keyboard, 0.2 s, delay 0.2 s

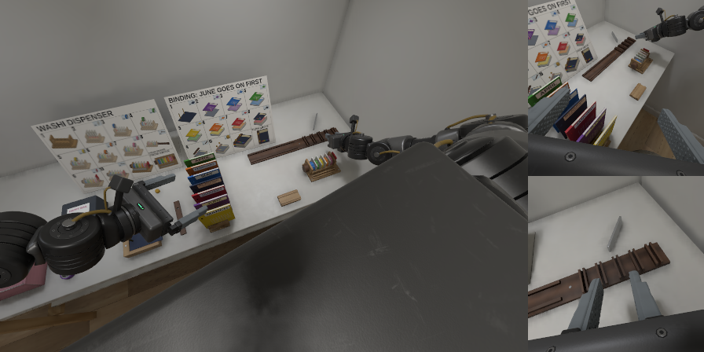R 297 691 595, -14 61 78, 98 0 18, 34. L -187 448 204, 55 53 65, 74 6 -67, 110. Base. Camera 1607, 0 87 49, 100 0 0

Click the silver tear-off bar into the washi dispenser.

R> a10 r3 w44 k1 e7
